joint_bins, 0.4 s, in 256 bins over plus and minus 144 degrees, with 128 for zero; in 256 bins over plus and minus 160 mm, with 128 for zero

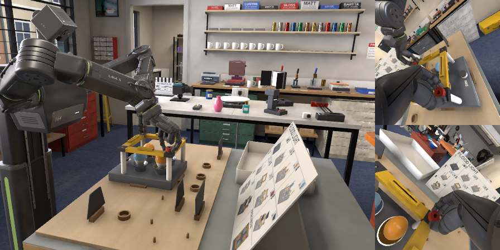R joints 120 32 -126 100 75 -51 73, 593 -122 162, 0 0 -100, 100 4 0, 18, tips 13 23 104, 21 54 106, 5 53 105, -8 36 47, -18 35 42. L joints 124 41 -123 125 94 -34 18, 423 50 162, 0 2 -100, -45 89 2, 17, tips 13 -23 104, 20 -51 106, 5 -54 105, -9 -36 47, -18 -35 43. Torso joints 735. Base. Camera 859 -964 476, -23 94 -26, 97 25 3

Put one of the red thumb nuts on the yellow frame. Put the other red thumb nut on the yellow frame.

128 116 126 118 138 110 155 8 128 128 128 128 128 128 128 128 128 128 128 128 128 128 128 114 124 143 112 151 104 76 8 128 128 128 128 128 128 128 128 128 128 128 128 128 128 128 128 128 128 128
